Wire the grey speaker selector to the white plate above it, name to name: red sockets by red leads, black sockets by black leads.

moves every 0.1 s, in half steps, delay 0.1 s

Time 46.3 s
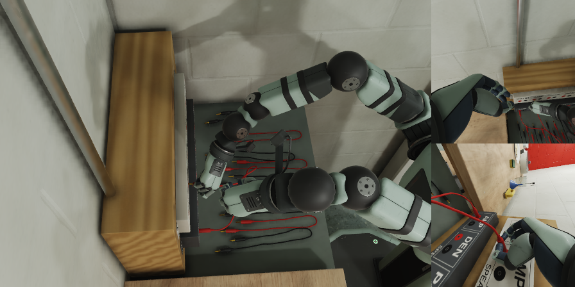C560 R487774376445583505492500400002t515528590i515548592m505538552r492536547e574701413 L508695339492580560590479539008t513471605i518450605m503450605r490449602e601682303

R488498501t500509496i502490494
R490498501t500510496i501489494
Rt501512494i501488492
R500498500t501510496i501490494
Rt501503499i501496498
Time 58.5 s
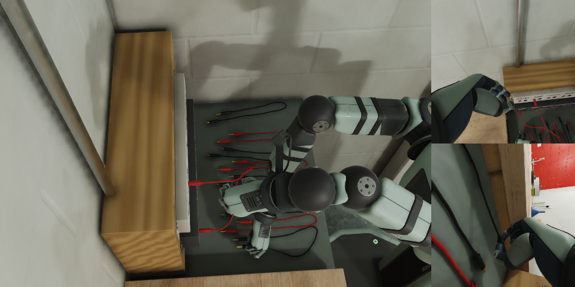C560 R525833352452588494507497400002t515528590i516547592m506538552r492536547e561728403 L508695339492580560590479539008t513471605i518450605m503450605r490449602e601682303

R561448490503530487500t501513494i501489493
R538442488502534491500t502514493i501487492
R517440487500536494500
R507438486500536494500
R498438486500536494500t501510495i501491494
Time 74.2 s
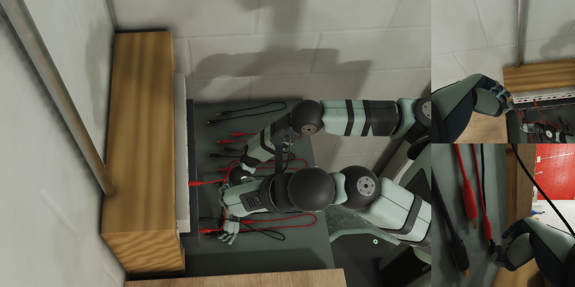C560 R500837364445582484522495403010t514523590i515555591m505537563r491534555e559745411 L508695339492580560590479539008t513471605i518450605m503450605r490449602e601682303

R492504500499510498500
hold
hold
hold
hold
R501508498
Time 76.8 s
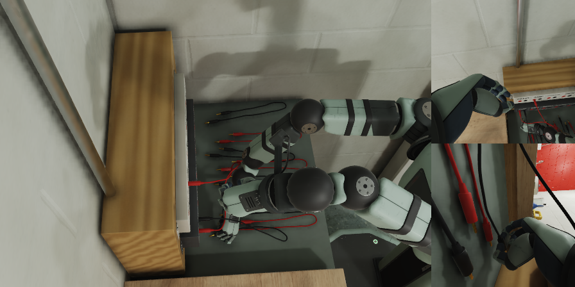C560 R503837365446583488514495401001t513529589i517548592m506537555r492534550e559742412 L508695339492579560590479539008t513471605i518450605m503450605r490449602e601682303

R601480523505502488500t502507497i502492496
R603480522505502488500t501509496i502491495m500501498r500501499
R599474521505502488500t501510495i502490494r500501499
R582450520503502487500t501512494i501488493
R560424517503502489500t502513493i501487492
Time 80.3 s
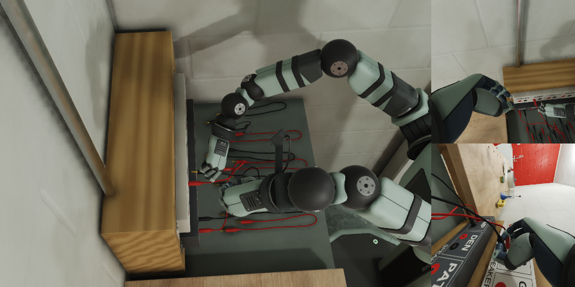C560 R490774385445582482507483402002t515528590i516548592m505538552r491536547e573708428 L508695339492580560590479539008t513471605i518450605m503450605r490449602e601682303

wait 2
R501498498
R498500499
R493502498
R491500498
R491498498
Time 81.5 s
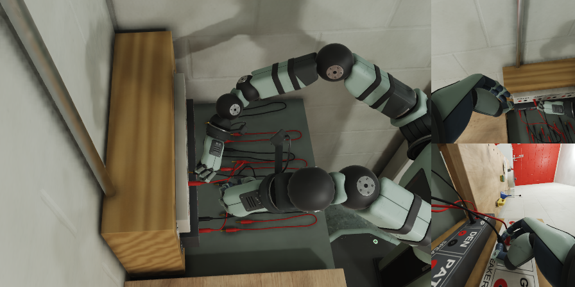C560 R487775385445582482507483402002t515528590i516548592m505538552r491536547e571711428 L508695339492580560590479539008t513471605i518450605m503450605r490449602e601682303

hold
R499492498
R496488499
R491490498
R489496499t500507497i501493495
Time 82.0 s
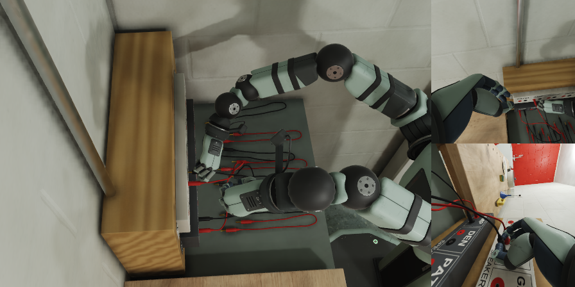C560 R486773385445582482507483402002t515528590i516548592m505538552r491536547e571711428 L508695339492580560590479539008t513471605i518450605m503450605r490449602e601682303

R489498499t500509496i501491494
R493498498t500510496i502490494
R496498499t500511495i502489494
Rt500509496i502491495
Rt499503499i498497498
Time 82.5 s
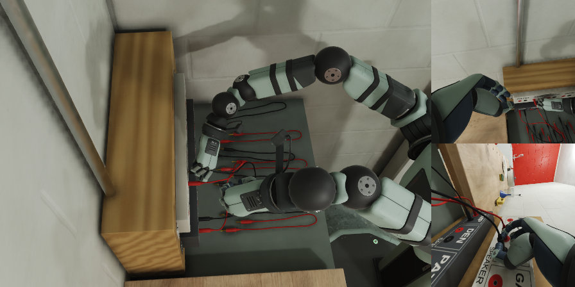C560 R484773385445582483507483402002t516528590i519547591m505538552r491536547e570714427 L508695339492580560590479539008t513471605i518450605m503450605r490449602e601682303

R501498496t499500500i497501500
Rt500499500i498501500
Rt500499500i499501500
Rt500499500i499501500
Rt499497500i499504500
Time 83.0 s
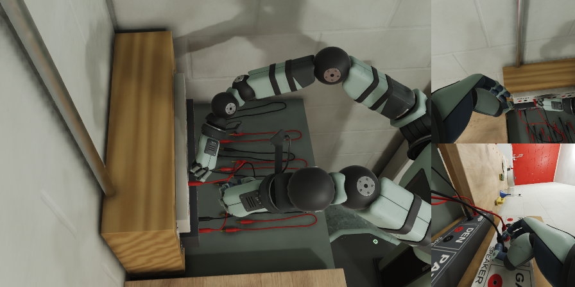C560 R484773385445582482507483402004t516526590i516549592m505538552r491536547e570714427 L508695339492580560590479539008t513471605i518450605m503450605r490449602e601682303

Rt499494501i499505500
Rt499496500
Rt500499500
Rt501502499
hold
R506500498t500501500i500501500
R512500499
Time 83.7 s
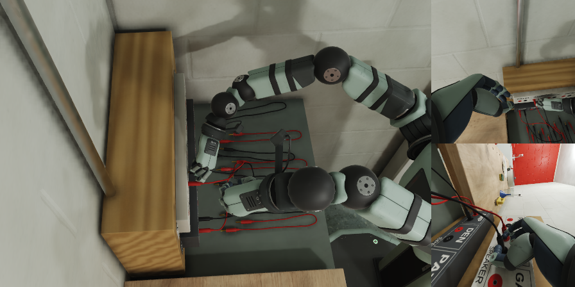C560 R484773385445582482507483402010t516523590i515553591m505538552r491536547e570714427 L508695339492580560590479539008t513471605i518450605m503450605r490449602e601682303

R519498501t499501500m500499510r500498509
R525498500t499502500i500499500r500498508
R527496499t500505498i501495498m500499506r500499505
R518496499t500509497i501491496m500500498r500501498
Rt500500501i500501501m500500501r500500501
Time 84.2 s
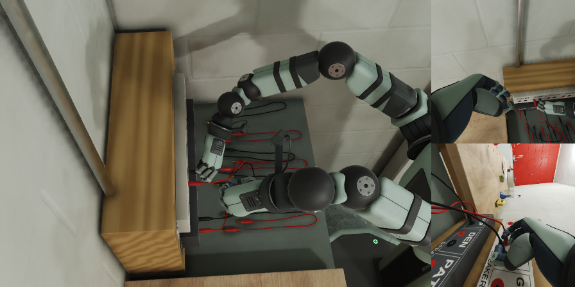C560 R488773385445582482507483402006t515525590i515552591m505536561r492534554e572709428 L508695339492580560590479539008t513471605i518450605m503450605r490449602e601682303

hold
Rt500495502m500500502
Rt500499501i500499501m500500501
R503498497t500504500i501495500
R505498497
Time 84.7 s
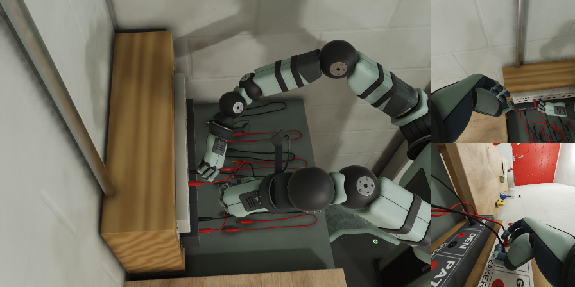C560 R489773385445582482507483402006t515526591i515553592m506536562r492534555e573709428 L508695339492580560590479539008t513471605i518450605m503450605r490449602e601682303

Rt500505500i501495500
R503498497i500495500
Rt500503500i500495500
Rt500502498i500496498
Rt502514492i503487491m500500498r500500498
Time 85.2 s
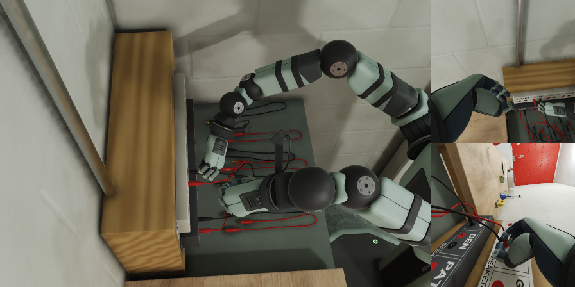C560 R489773385445582482507483402000t515530591i516546592m506536562r492534555e573709428 L508695339492580560590479539008t513471605i518450605m503450605r490449602e601682303

Rt503522484i505480483m500500497
Rt504525482i506478481r500500497
Rm500500497
Rt503523483i505479482r500500498
R499498498t503520486i505481485m500500497r500500498
R498500499t502516490i504485489r500500498
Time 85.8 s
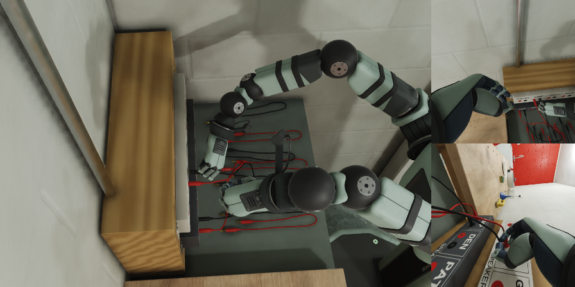C560 R489773385445582482507483402000t515530592i516545593m506536558r492534552e573709428 L508695339492580560590479539008t513471605i518450605m503450605r490449602e601682303

R494500500i503485489m500500497r500500498
R487500499t502518488i504483487r500501498
R481500499t502521486i504481485m500500498r500501498
R475498498t503523484i505480484m500501498r500501498
R477498500t503524482i505479481
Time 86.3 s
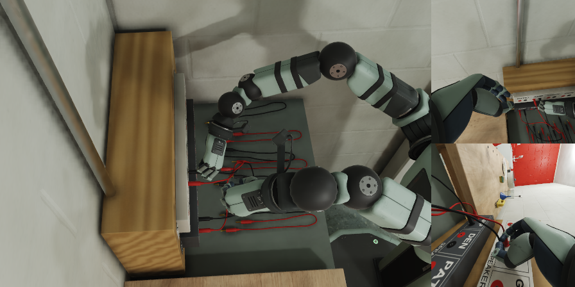C560 R488773385445582482507483402000t516531591i516544592m506536554r492535549e571711428 L509695339492580560590479539008t513471605i518450605m503450605r490449602e601682304

R482496501t503523483i505478482r500501499
R482496501
hold
hold
R492496500t503523484i505479483
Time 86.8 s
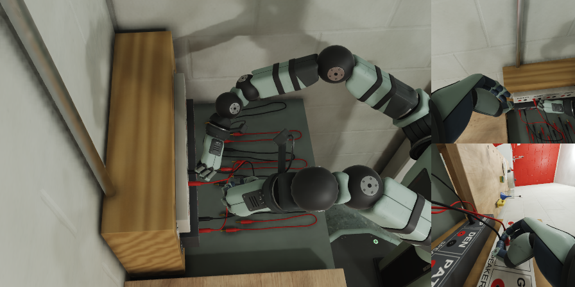C560 R487774385446582482507483402000t516532589i516544591m506537553r492536547e570713427 L509695339492580560590479539008t513471605i518450605m503450605r490449602e600683304

R499498498t501516490i503485489m500500502r500500502
R501498498t499503498i500499497m500499506r500498505
R501498498t498492501i498510501m500499508r500499506
R501494498t498491501i498512501m499501505
R507490496t498490502i498512502m499501503r500499504
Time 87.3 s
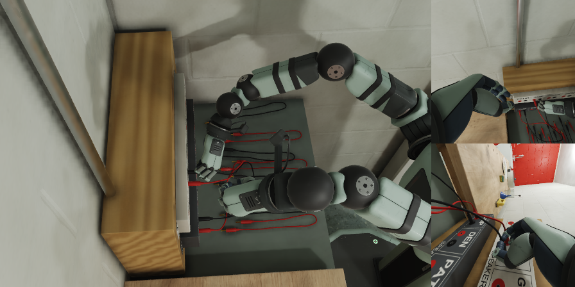C560 R487774385445582482507483402000t515531589i516547590m506536558r492534551e571711427 L508695339492580560590479539008t513471605i518450605m503450605r490449602e601683304

R522482496t500496501i500505501m500500502
R539476498t500501500i500497500m500499502e522470511
R563480496506500492500t501505500i501495500
R585490492514498484500i500494500
R596498487519498478500t500504500i500495500
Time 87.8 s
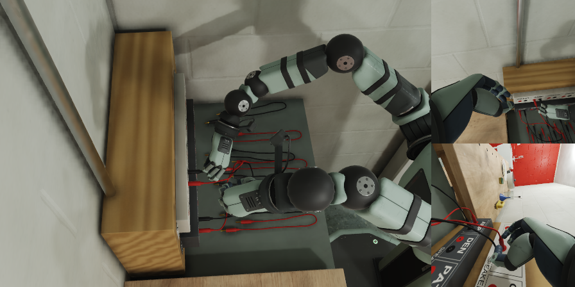C560 R495770384447583484506485401008t514524591i515554592m505536562r492533555e577703428 L508695339492580560590479539008t513471605i518450605m503450605r490449602e601682303

R602506485519498476500t500502500i501495500
R599524484515500479500
R589544483512500484500t500501500
R573566480508500490500t500503500
R556584479t500503500
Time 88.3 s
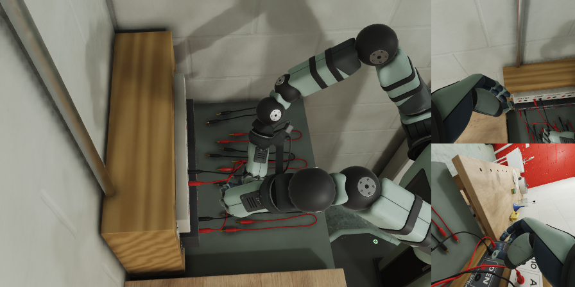C560 R521775381463593497506499400001t515528591i516548592m505536562r492533555e588688420 L508695339492580560590479539008t513471605i518450605m503450605r490449602e601682303

R544594478t500503498i500495498m500500499r500500499
R536596478t500501500i499500500m500501500r500501500
R525598479499500504500
R517600479496500509500m500500501r500500501
R509602479497500511500
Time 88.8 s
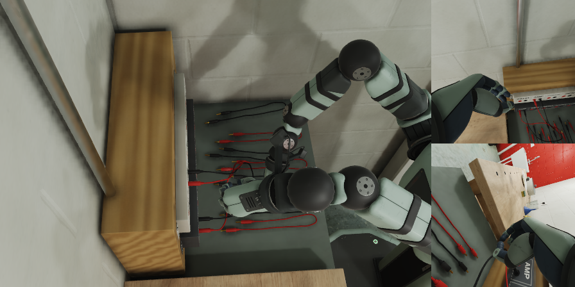C560 R533801375464593498505500400000t515531590i515547592m505537562r492534555e578697415 L508695339492580560590479539008t513471605i518450605m503450605r490449602e601682304

R503602481497500511500
R492600479497500511500
R480596480497500511500t500499500i500502500
R454574483497500513500t500495500i500505500
R430548487495500514500t500492500i499507500
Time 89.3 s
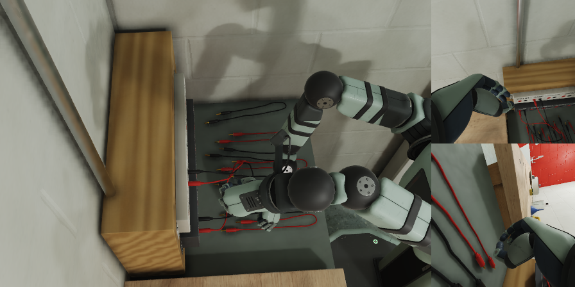C560 R531830370455589495506497400000t515531591i515548592m505536562r492534556e563722413 L508695339492580560590479539008t513471605i518450605m503450605r490449602e601682303

R428526492495500514500
R435512497497500511500
R449504497498500509500t500499500
R466500497498500507500
R483498498499500504500
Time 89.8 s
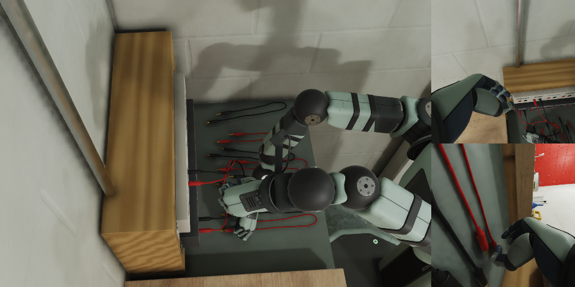C560 R513838368445583492507495400009t515524591i514555592m505536562r492534556e560736412 L508695339492580560590479539008t513471605i518450605m503450605r490449602e601682303

hold
hold
hold
hold
R502508501
R502518501500498500500
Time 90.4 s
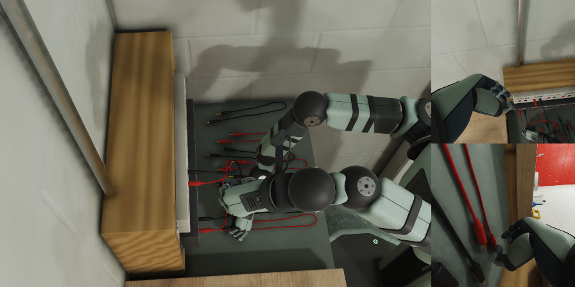C560 R510838368444582492507494400009t515524591i514555592m505536562r492534556e560737412 L508695339492580560590479539008t513471605i518450605m503450605r490449602e601682303

R502520501
R502518501t500502500i500498500
R504510499t500505500i501494500
R504504499502500499500
R502504499i501494499
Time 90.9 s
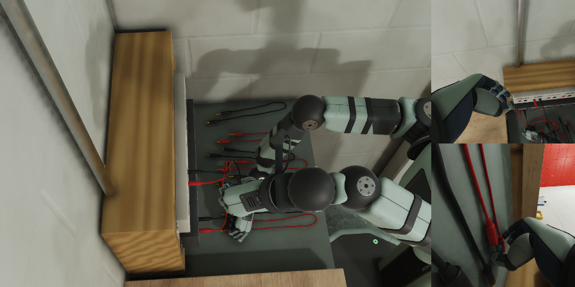C560 R510842368444582491508494400007t514525590i515553592m505536562r492534556e559742412 L508695339492580560590479539008t513471605i518450605m503450605r490449602e601682303

R502506501i501494499
Rt500498500i500498499
Rt501502498i501496497m500500498r500500498
Rt501506497i501493496m500500497
Rt502507497i502492496r500500497
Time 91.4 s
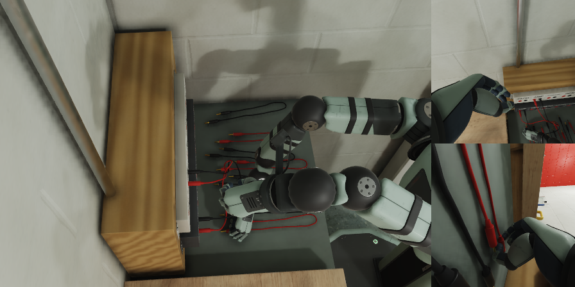C560 R510842368444582491508495400002t514528590i515549591m505536562r492534555e559742412 L508695339492579560590479539008t513471605i518450605m503450605r490449602e601682303

Rt502508497i502491497m500500497
Rr500500498
R505502503t502510495i501490495m500500497r500500498
R511488501t502512494i501488493r500500498e502486508
R520470499501502498500m500500497r500500498
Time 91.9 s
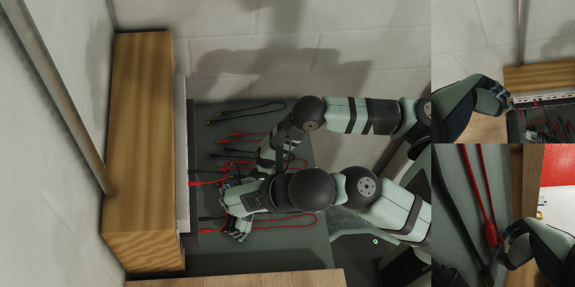C560 R510842368444582491508495400002t514528590i517548591m505536557r492534552e559742412 L508695339492579560590479539008t513471605i518450605m503450605r490449602e601682303

R547460496500508494500i502489494r500500498
R577464492503516487500t501507497i501492497m500500498r500500498
R593466490506522482500t501506498i501494498m500501498r500501498
R593464490505526480500t501507497i502493497
R575452488501528481500t501509495i502492495r500501499
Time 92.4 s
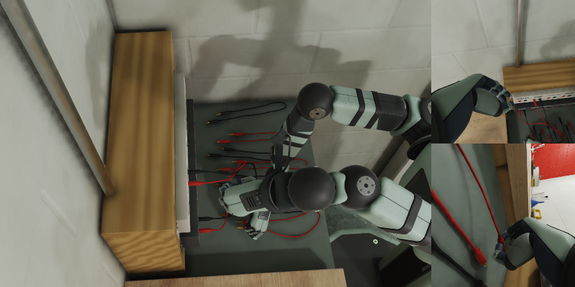C560 R525833367451587499496497400002t515528590i515548592m505537554r492534549e562726411 L508695339492580560590479539008t513471605i518450605m503450605r490449602e601682303

R556438483500530485500t501510495i502490494r500501499
R533428483501532489500t501512494i501489493
R514424482502534491500t502512494i500488493r500501499
R502424483500536492500t503513494i499488492
R490426486498534494500t503509496i500491494
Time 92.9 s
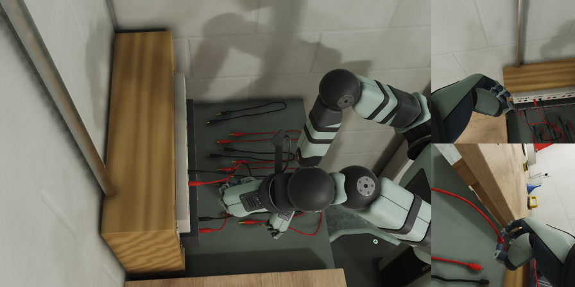C560 R538816363464593512467500406001t513529590i517547592m505537553r492536547e571705403 L508695339492580560590479539008t513471605i518450605m503450605r490449602e601682303

R466434497502522501500t502505498i500494497m500501499
R441444512507510511500
R422466525509498518500
R414484533512490524500
R420494534510484522500t501507497
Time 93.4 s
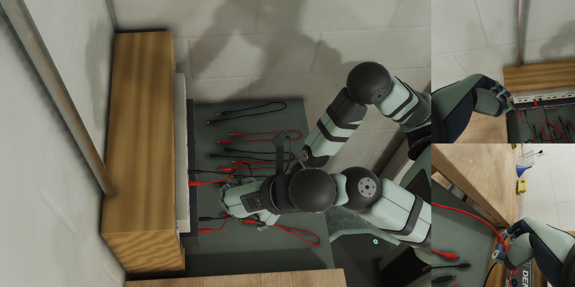C560 R526800364462590521452500412002t515528590i515547592m505538552r492536547e581694399 L508695339492579560590479539008t513471605i518450605m503450605r490449602e601682303

R432498531507478517500t501506497
R446500529503472510500
R457500526501466502500
R461502523500464500500t501507497
R461506523500464500500
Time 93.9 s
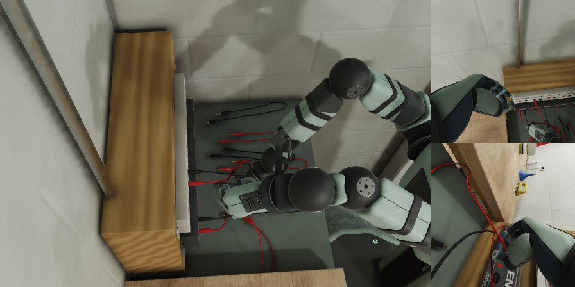C560 R507800372447583515473501404002t515528590i515547592m505538552r492536547e574701408 L508695339492579560590479539008t513471605i518450605m503450605r490449602e601682303

R461514523498468501500t501508496i501492495
R463520518498472501500t501507497i501494496
R474524513501480502500t501508497i502493496
R485524506501486502500t501506498i501495497
R496514499
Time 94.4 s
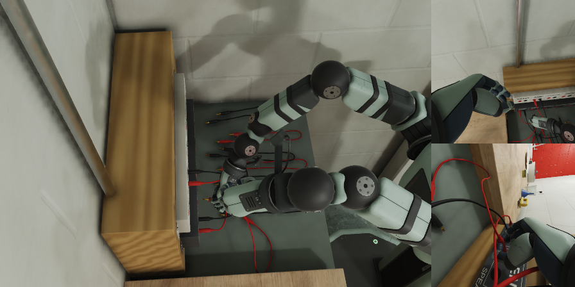C560 R497805378445583500501500400002t515528590i515547592m505538552r492536547e567714416 L508695339492580560590479539008t513471605i518450605m503450605r490449602e601682303

hold
Ri501494497
hold
R502498499
hold
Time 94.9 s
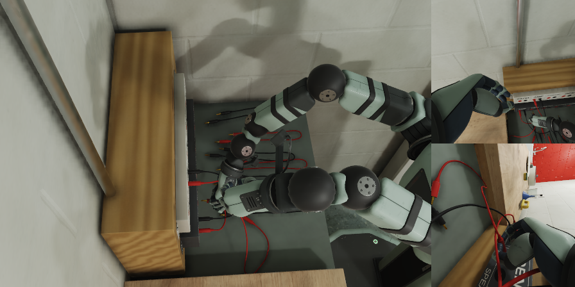C560 R496807378444583498504500400002t515528590i515548592m505538552r492536547e566716416 L508695339492580560590479539008t513471605i518450605m503450605r490449602e601682303

hold
hold
hold
hold
hold
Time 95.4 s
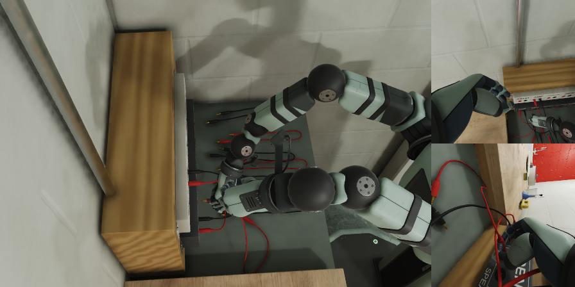C560 R496807378444583498504500400002t515528590i515548592m505538552r492536547e566716416 L508695339492580560590479539008t513471605i518450605m503450605r490449602e601682303

R499500496
R496500493
R494500491
R492500494t500506497i501493496
R493498498
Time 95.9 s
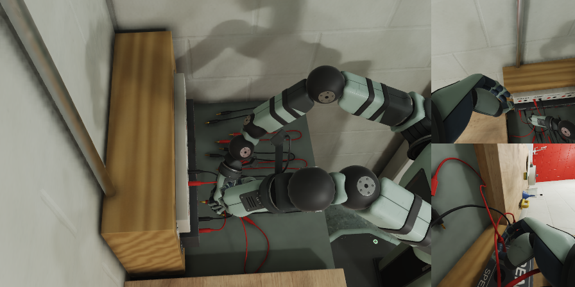C560 R494807377444583498504500400002t515528590i515548592m505538552r492536547e565717416 L508695339492580560590479539008t513471605i518450605m503450605r490449602e601682303

R494498500
R496498499
hold
hold
R498494501
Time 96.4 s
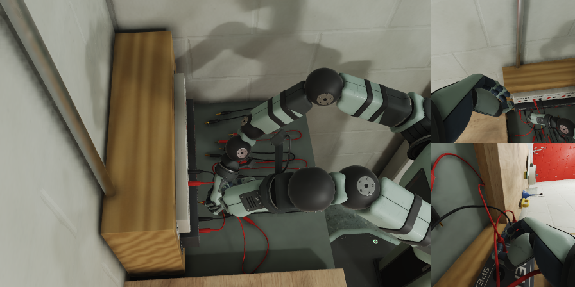C560 R493807376444583498504500400002t515528590i515548592m505538552r492536547e565719415 L508695339492580560590479539008t513471605i518450605m503450605r490449602e601682303

R494490502
R490492501t501507497i502492496
R488496501t501509497i502491496
R488498501t500510496i502490495
R487496499t500511495i501489494
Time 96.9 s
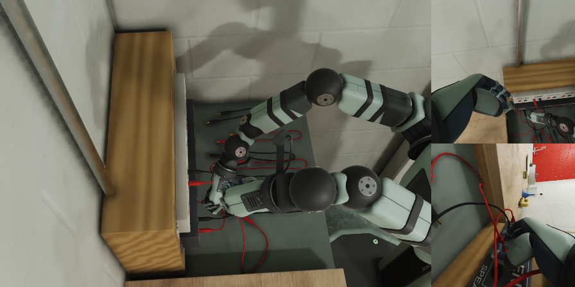C560 R491806377445583498504500400002t516528590i517547592m505538552r492536547e564720415 L508695339492579560590479539008t513471605i518450605m503450605r490449602e601682303

Rt500513494i500488493
Ri500487492
Rt500509495i501491494m500499503r500499502
Rt499501499i499500498m500498506r500499504
Rt498496501i496508500m500499509r500497506
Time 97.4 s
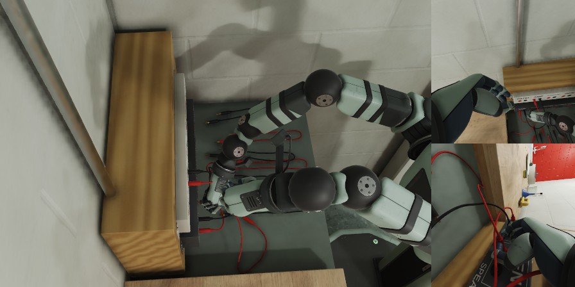C560 R490806377445583498504500400002t516528590i519547592m505538553r492536547e564720415 L508695339492580560590479539008t513471605i518450605m503450605r490449602e601682303

Rt498496501i494510500m500499507r500498506
Rt498495500i496508500r500499505
Rt499498500i498503500m500500502
Rt500499500
R504498501i500499500
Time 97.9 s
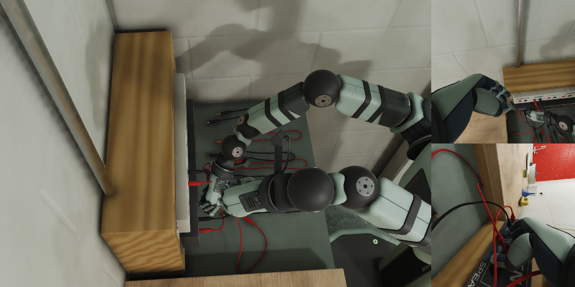C560 R489806377444583498504500400011t514523590i514557591m505536562r492533555e564720415 L508695339492580560590479539008t513471605i518450605m503450605r490449602e601682303

hold
R506498498
R512498499
R519498501t500502500i500498500
R524496504t500502499i500498499
